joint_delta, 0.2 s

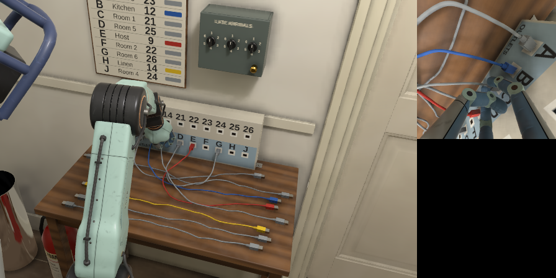R joints -11 17 95 -17 29 24, 602 87 64, 46 -2 -89, 89 -1 46, 14, tips 0 25 110, 10 4 147, -9 3 147. Torso joints 83. Base. Camera -409 -289 843, 80 17 -57, 24 -97 6

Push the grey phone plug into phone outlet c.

R504507492503495495506t500500500i497510501m504510501 B500500500
